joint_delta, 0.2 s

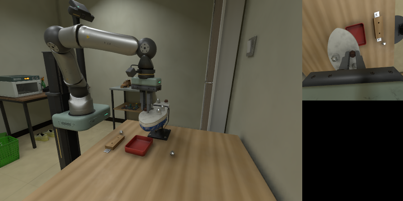R joints 62 48 71 85 -45 80 -67, 565 -193 183, 0 0 -100, -98 20 0, 16. Torso joints 448. Base. Camera 741 -695 348, -29 92 -25, 95 30 1

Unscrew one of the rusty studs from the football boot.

R513532546499459527268485 B500500500
